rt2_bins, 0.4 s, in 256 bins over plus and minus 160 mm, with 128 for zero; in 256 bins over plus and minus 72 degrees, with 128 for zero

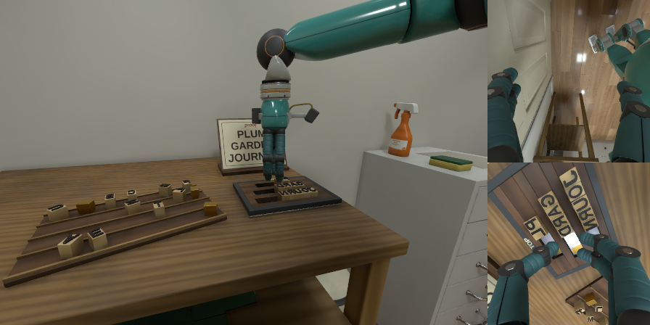R 418 -417 61, -3 0 -100, -56 83 2, 25, tips 0 -22 146, 12 21 147, -12 19 146. L 193 339 275, 1 0 -100, -50 -87 -1, 126, tips 0 75 145, 12 -74 147, -12 -74 147. Base. Head -46 16. Camera 169 -67 201, 67 -69 -27, -72 -70 0

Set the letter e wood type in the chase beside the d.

0 142 191 139 127 127 75 202 128 128 128 128 128 128 128 129 129 128 128 128 128 128 128 0 128 128 128 128 128 128 128 128 128 128 128 128 128 128
